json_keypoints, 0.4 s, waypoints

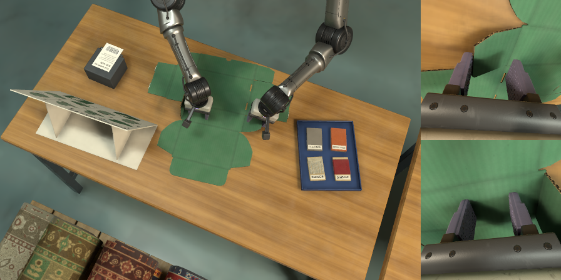R 549 -6 15, 0 0 -100, 21 -98 0, 50. L 493 206 43, 5 -25 -97, 20 -95 26, 50. Base. Camera 1174 362 1449, -35 -18 -92, -44 90 -1
{"right": {"points": [548.8, -6.3, 134.9, 541.7, 27.6, 14.9, 556.0, -40.5, 15.0]}, "left": {"points": [486.7, 235.7, 159.4, 500.3, 172.4, 52.4, 486.1, 238.7, 34.4]}, "base": [0.0, 0.0, 0.000]}

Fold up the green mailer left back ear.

{"right": {"points": [547.3, -6.1, 132.1, 540.2, 27.9, 12.0, 554.5, -40.7, 12.2]}, "left": {"points": [494.8, 198.7, 196.5, 509.9, 126.8, 95.4, 496.1, 190.9, 71.8]}}
